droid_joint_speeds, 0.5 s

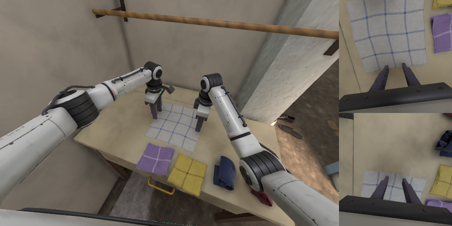R joints 44 -2 -24 68 16 -109 -50, 545 -105 825, 0 0 -100, -97 26 0, 49. L joints 71 8 -74 43 67 -85 -72, 604 121 825, 0 0 -100, -97 26 0, 49. Torso joints 390. Base. Head 6 49. Camera 148 8 1356, 66 7 -75, 10 -100 0

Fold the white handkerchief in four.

[-0.04, 0.00, -0.02, -0.10, -0.02, 0.13, 0.00, 0.62, -0.07, -0.04, -0.01, -0.09, -0.04, 0.11, -0.04, 0.62, 0.000, 0.000, 0.000, 0.000, 0.00, 0.00]
